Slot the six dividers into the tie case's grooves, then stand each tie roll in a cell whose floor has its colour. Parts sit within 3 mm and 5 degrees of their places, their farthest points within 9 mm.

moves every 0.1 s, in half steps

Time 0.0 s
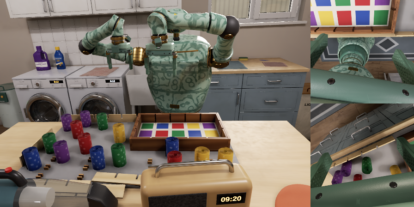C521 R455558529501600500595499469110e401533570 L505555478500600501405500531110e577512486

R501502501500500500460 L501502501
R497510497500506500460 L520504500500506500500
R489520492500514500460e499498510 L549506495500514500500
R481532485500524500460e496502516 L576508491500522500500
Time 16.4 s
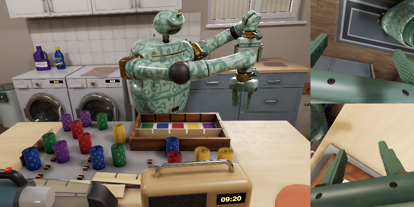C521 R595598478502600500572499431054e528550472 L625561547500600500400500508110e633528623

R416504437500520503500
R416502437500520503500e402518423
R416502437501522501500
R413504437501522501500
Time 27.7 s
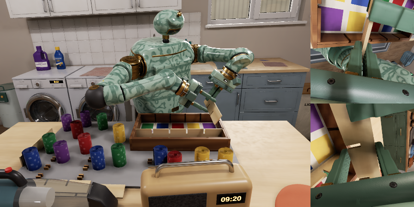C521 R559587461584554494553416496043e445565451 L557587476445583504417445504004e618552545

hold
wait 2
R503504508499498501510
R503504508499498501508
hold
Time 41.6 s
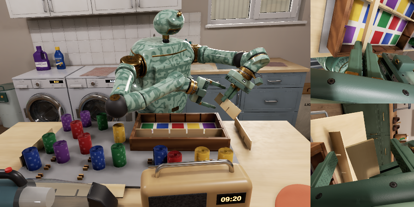C521 R573587483591540506540408502090e463574449 L572586467441580494420440496004e619557546

R462490499499504504500
R445490482499510510500 L503504506500500494500
R442500460500520517500 L509508508500502486500
R441508443500528523500 L516512510500506477500
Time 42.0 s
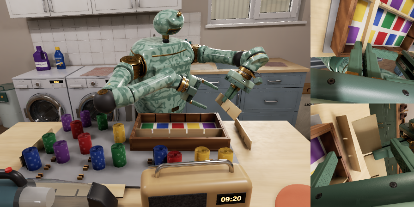C521 R561585475588548496548412497090e453569449 L573587467446584494416446497004e618556546

R443510438500530525500 L518516510502506472500
R443508438503530525500 L518514510504506470500
R440508438505532524500 L520514511502506469500
R440508438506532525500e427468523 L520514511500506469500
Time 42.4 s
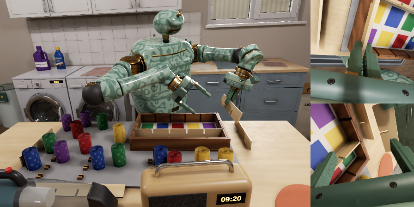C521 R548586461575563479560422483090e442562451 L577590468467594498406467500004e617551544

R438508440507532524500e432470526 L521514510500506469500
R440508441509530523500 L521512510501506470500
R438508440509530523500 L521514510501508470500
R438506440510530521500 L518526507500506472500
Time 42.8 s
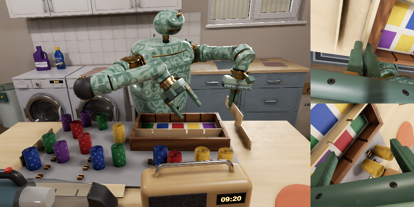C521 R534588446558575469566434463090e434556455 L581593469489599500401489505004e615547543

R440506441512532522500 L516546507498504476500
R440506441513532521500 L511562508500504483500
R440506444514530520500 L507566507
R439506443516532518500 L503566506
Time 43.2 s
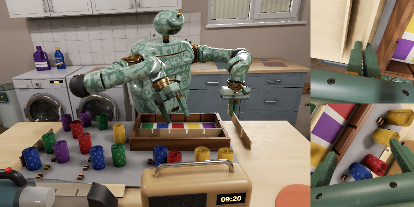C521 R520589432538586466563449442090e430554457 L583606469499600500400499507004e614552542

R439506443516532518500 L500564506
R440506444517530517500 L500558506
R439504446519530515500 L500548506499500499500
R440502447519530515500 L500534506
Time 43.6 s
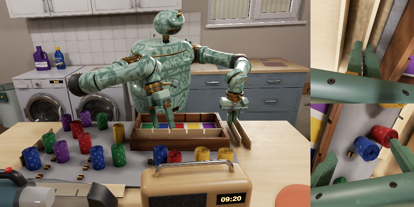C521 R506590419520594472553465422090e428553458 L583617469499600500400499507004e614560542

R441502448517530514500 L500518506
R443502447519530513500 L501508504
R441504446520532511500
R440504447521532510500
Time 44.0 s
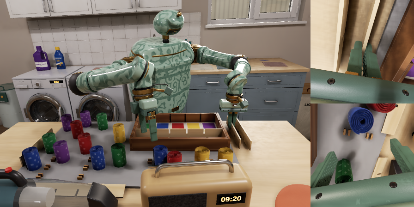C521 R492591406507598484535483408090e429552457 L583618469499600499400499507004e614561542

R443502447523530508500
R444502448521530507500
R446502450521530507500
R449508453521528504500
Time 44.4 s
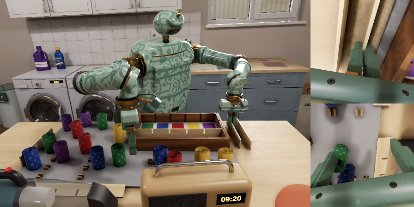C521 R480591394501600501513501401090e435550454 L583618469499600499400499507004e614561542

R451518455521526504500
R466536469516520504500
R483558486507510501500
R494572500
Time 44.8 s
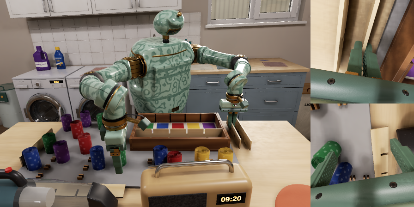C521 R473601387501599512501512401090e442551451 L583618469499600499400499507004e614561542

R500574506500500500500 L500504506
R507566510
R509556511
R510538513
